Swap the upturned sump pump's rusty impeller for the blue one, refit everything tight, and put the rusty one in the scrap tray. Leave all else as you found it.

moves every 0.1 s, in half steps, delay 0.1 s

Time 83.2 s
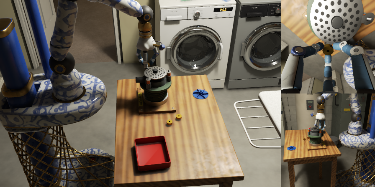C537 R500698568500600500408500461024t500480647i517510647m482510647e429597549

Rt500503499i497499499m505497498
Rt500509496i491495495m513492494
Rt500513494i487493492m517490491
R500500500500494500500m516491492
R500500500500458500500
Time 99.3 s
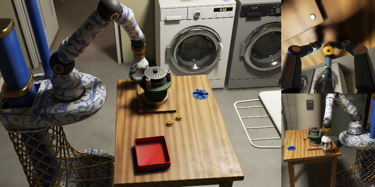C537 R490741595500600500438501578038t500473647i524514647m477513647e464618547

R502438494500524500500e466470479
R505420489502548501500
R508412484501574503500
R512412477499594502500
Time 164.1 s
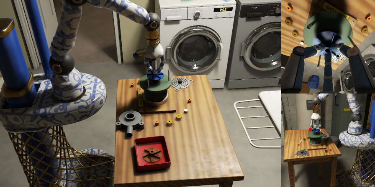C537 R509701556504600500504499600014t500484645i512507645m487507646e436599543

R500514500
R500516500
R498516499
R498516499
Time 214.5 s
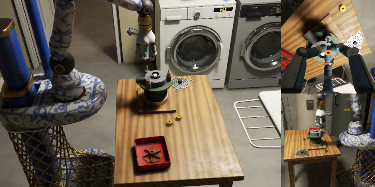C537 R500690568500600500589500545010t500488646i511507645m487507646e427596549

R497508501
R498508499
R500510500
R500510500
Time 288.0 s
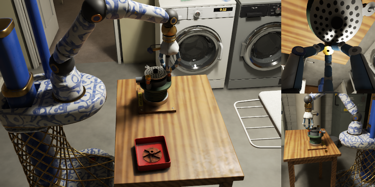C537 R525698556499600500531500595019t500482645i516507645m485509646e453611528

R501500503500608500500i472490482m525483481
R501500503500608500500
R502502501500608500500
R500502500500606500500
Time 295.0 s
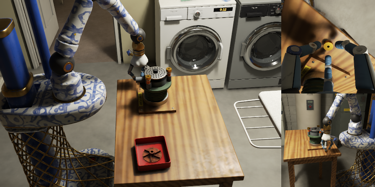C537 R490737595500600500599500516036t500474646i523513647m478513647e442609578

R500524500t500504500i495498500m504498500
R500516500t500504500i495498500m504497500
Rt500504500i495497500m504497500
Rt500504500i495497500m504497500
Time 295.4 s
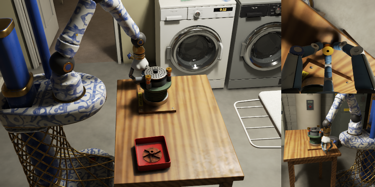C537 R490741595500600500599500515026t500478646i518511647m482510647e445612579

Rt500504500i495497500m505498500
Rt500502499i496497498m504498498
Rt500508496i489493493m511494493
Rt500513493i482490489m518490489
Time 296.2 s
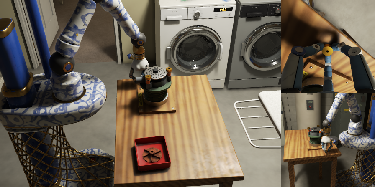C537 R490741595500600500599500515019t500481646i514509646m485509646e446612579

R500480500500494500500i484489490
R498460499500486500500
R499442497500456500500
R502432494500424500500
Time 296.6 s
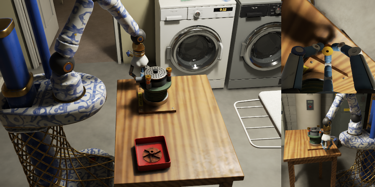C537 R490735595500600500597500525019t500481646i514509646m485509646e443609577

R504434493500404500500
R504442493500394500500
R504448490498390499500
R503448488498388499500
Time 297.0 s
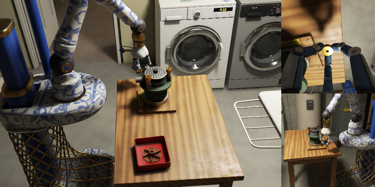C537 R491722594500600500554500584019t500481646i514509646m485509646e438603567

R504450486500388500500
R507452485500390500500
R508452484498390499500e480490480
R507452481498388499500
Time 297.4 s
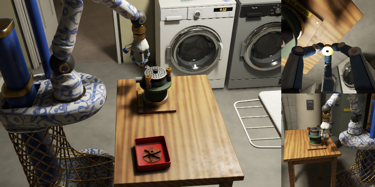C537 R492710590500600500472500596019t500481646i514509646m485509646e434600560

R508454477500388500500
R510456473499388502500
R509458470498388499500
R511462471498396499500i484488490m516489491
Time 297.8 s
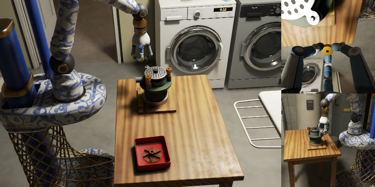C537 R494700585500600500409500542019t500481646i514509646m485509646e430598555

R508474477500426500500
R506488487500460500500
R503494492500476500500
R503494492500480500500
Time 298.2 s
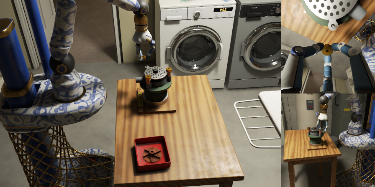C537 R495696581500600500400500494019t500481646i514508646m485508646e427597552

R503494492500480500500
R503492492500480500500
R503494492497478501500
R503496492497478501500e512502474
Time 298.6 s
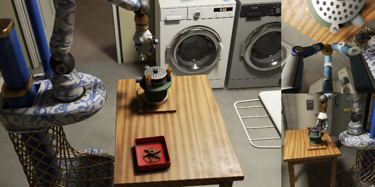C537 R496694579500600500402500479019t500481646i514508646m485508646e427597552

R503496492500480500500e518504452
R503492488500478500500e520506442
R504490486500472500500e529514424
R508488479500466500500e537524405
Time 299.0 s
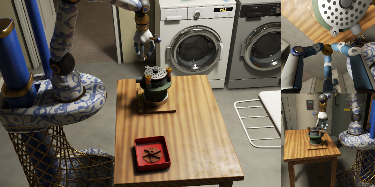C537 R496693577500600499408499462019t500481646i514508646m485508646e430598543

R510484473502464501500e541534398
R512482474502468501500e540540403
R513486473501478498500e532540419
R510490473500488500500e522532443
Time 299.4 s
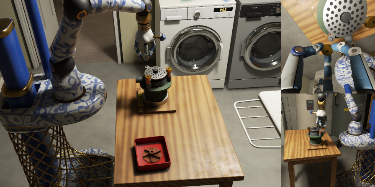C537 R499690571500600500420500440019t500481646i514508646m485508646e438604522

R504496486500494500500t500515492i485488490m515489491e510518473
hold
hold
hold
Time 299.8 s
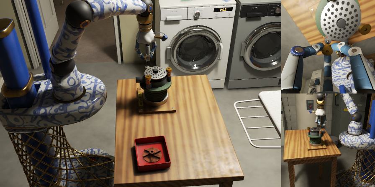C537 R500689568500600500422500437019t500480646i515508646m485508646e441609515

hold
R497504501e504504493
R496508500e507508488
R498510499e510510488
R500510500e511512490
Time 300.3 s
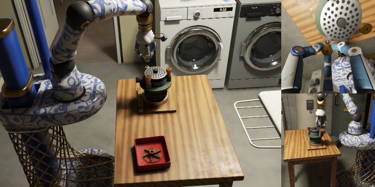C537 R499690568500600500422500437019t500480646i515508646m485508646e442610514

R500510500e510510492
R500508500e508510491
R499510502e511510490
R500510500e510510492
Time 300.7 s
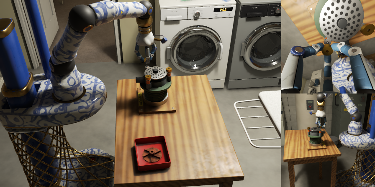C537 R499693568500600500422500437019t500480646i515508646m485508646e444612511

R498510499e507508493
R498510499e506508494
R500510500e508508495
R500510500e508508495
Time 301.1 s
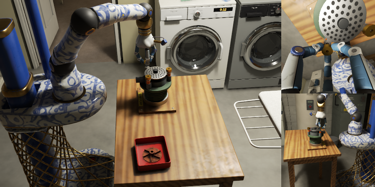C537 R499695568500600500422500437019t500480646i515508646m485508646e446614510

R500510500
R500510500
R500510500
R500510500
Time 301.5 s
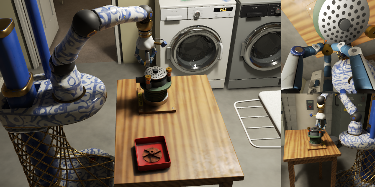C537 R499698569500600500422500437019t500480646i515508646m485508646e447615509

R500508500
R500498500
R500498500
hold
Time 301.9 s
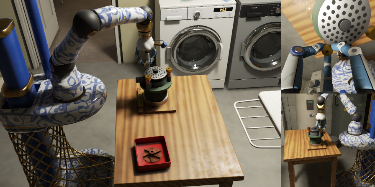C537 R499698568500600500422500437019t500481645i514508646m485508646e447615509

hold
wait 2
R499500502500546500500
R501500503500592500500
R501500503500606500500
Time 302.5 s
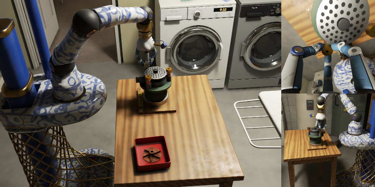C537 R499698568500600500414500449019t500481645i515508646m485508646e446614511

R501502503500606500500
R501502503501606498500
R501502503501608498500i485488491m514488491
R503502502502608501500
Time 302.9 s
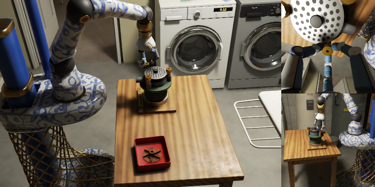C537 R499698569500600500404500527019t500481645i515508646m485508646e440606521

R503502502502608501500
R502502501500608500500
R502502501500608500500
R503502499500606500500i484489491m513487492
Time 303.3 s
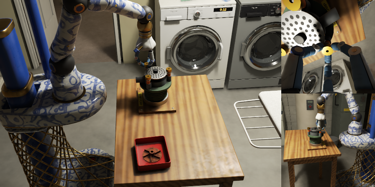C537 R499698569500600500455500589020t500480645i515507646m485508646e436601531

R503502499500606500500
R503502499500608500500e497496517
R503502499500608500500
R502502497501608498500
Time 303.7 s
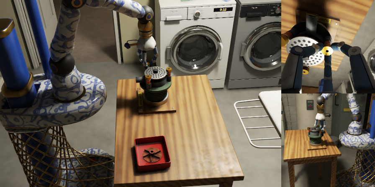C537 R500698569500600500535500594020t500480646i515507646m485508646e434600536

R502502497501606498500
R502502497502606501500
R501502498502606501500
R499502497500608500500
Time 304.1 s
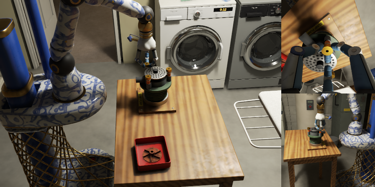C537 R500698569500600500592500539020t500480646i515507646m485507646e433599540

R499502497500608500500
R499502497500608500500
R498502499500608500500
R498502499500608500500
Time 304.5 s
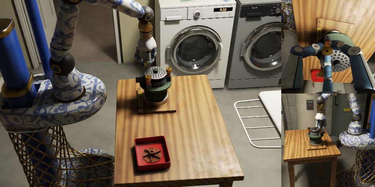C537 R500698568500600500591500459020t500480646i515507646m485507646e432598544

R497502498500606500500
R497502501500606500500
R497502501500608500500
R497502501500608500500
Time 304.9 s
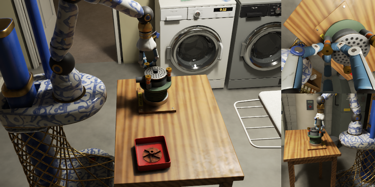C537 R500698568500600500531500405020t500480646i515507646m485507646e431598546

R496502502500608500500
R498502503500606500500
R498502503500602500500e500500500
R499502502500576500500
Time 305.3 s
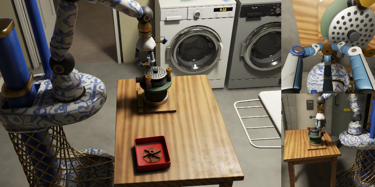C537 R499698568500600500452500412020t500480645i515507646m485508646e430597548

R499502502500548500500
R501502503500534500500
R501502503500530500500
R501502503500530500500
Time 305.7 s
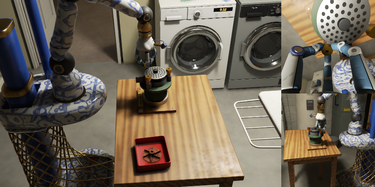C537 R499698568500600500419500442020t500480645i515508646m485508646e430597548

R499504502502532501500e500500512
R501504503502526501500
R501502503500514500500
Rt500516493i484490491m513487491
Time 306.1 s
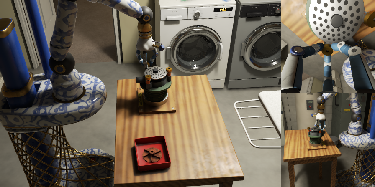C537 R499698568500600500408500462020t500480645i515507646m485508646e429597549

hold
hold
R502504504500496500500t500510496i490493495m508492495
R503504502500492500500t500501499i498498499m502498499
